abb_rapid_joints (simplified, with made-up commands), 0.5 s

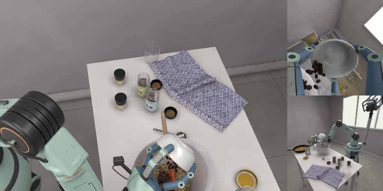R joints 84 47 108 127 113 -93, 227 -542 1174, 84 -26 48, -49 -75 45, 97, tips 0 -59 146, 48 27 147, -49 27 146. Torso joints 284. Camera -127 -660 1924, 49 30 -81, 55 -83 2
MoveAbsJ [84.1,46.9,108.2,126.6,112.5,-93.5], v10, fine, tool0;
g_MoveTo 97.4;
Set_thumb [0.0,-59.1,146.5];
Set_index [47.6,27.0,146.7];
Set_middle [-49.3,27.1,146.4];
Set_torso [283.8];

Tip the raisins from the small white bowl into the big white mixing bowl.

MoveAbsJ [83.8,47.0,108.1,127.9,114.3,-93.2], v20, fine, tool0;
g_MoveTo 82.7;
Set_thumb [0.0,-43.5,145.8];
Set_index [25.6,14.2,143.7];
Set_middle [-25.9,14.7,143.4];
